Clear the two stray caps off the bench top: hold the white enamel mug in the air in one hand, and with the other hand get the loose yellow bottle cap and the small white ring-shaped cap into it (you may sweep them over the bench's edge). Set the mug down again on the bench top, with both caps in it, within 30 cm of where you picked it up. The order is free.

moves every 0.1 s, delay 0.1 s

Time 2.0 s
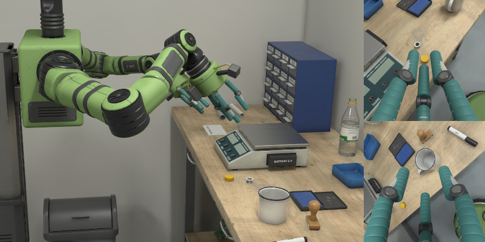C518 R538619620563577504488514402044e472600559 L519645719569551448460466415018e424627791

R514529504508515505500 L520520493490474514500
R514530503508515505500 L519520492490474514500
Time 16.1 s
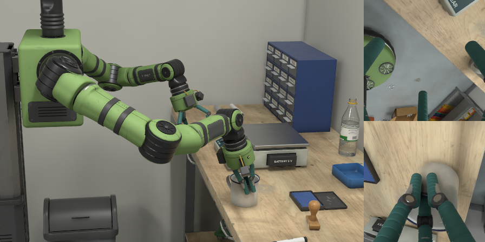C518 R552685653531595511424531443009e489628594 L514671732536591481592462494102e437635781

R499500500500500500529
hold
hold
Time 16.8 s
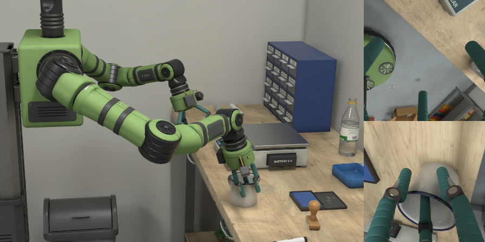C518 R552685654531595511424531443038e489629594 L514671732536591481592462494102e437635781

R496488499
R492476497
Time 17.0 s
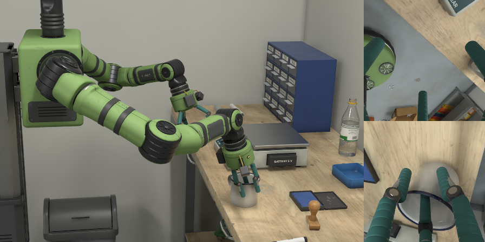C518 R552685654531595511424531443038e489629594 L514671732536591481592462494102e437635781

R489463496
R486453495500500500540
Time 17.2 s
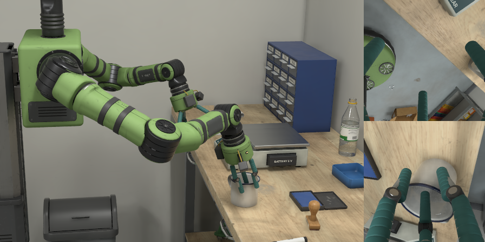C518 R550680653531594511424531443038e489627593 L514671732536591481592462494102e437635781

R485448495500500500540
R485450495499500501540
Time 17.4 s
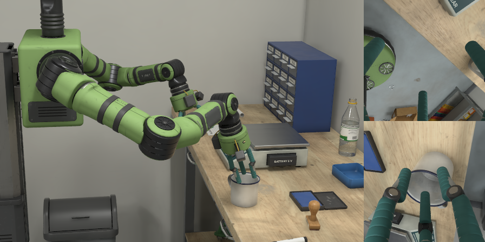C518 R548671652531594511424532443045e489625590 L514671732536591481592462494102e437635781

R487455496500500501540e503479491
R489464497500500501524
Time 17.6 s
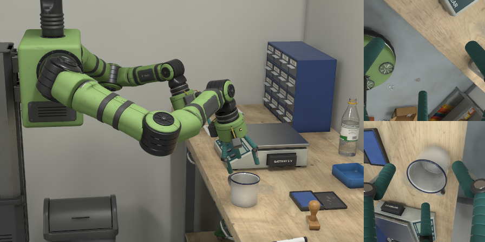C518 R545662651531594510424531442084e490621588 L514671732536591481592462494102e437635781

R493474498
R496485499
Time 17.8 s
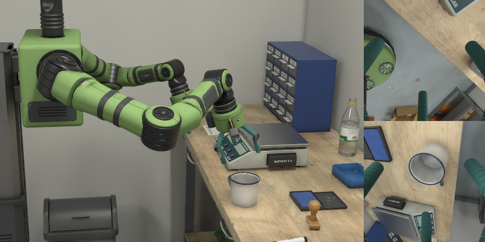C518 R543656650531595511424531443101e490617586 L514671732536591481592462494102e437635781

hold
hold
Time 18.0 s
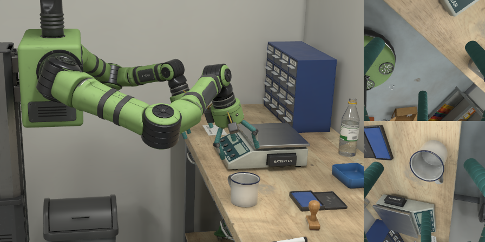C518 R543653650531595511424531443101e491616586 L514671732536591481592462494102e437635781

hold
hold
R499500500
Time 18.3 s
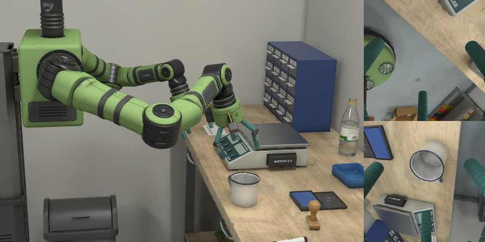C518 R543653650531595511424531443101e491616586 L514671732536591481592462494102e437635781

hold
hold
hold
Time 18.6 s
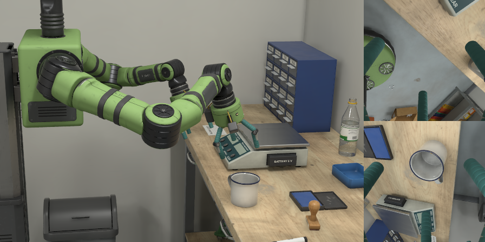C518 R542653650531595511424531443101e491616586 L514671732536591481592462494102e437635781

hold
hold
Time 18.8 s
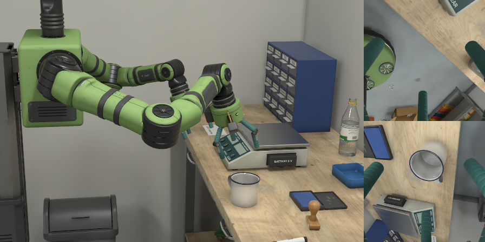C518 R542653650531595511424531443101e491616586 L514671732536591481592462494102e437635781

hold
hold
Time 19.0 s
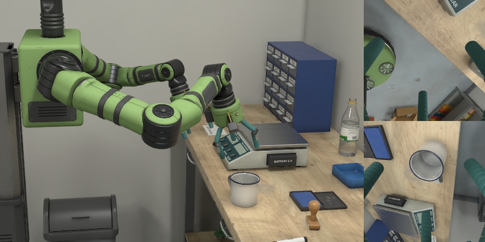C518 R542653650531595511424531443101e491616586 L514671732536591481592462494102e437635781

hold
hold
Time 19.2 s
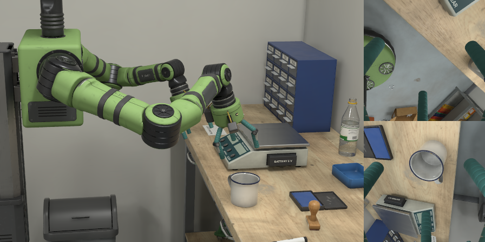C518 R542653650531595511424531443101e491616586 L514671732536591481592462494102e437635781

hold
hold
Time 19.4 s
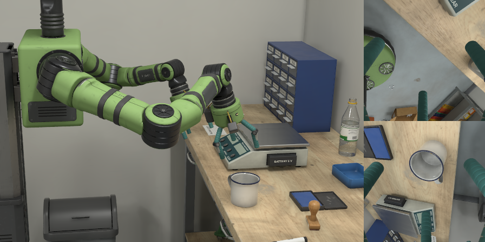C518 R542653650531595511424531443101e491616586 L514671732536591481592462494102e437635781

done
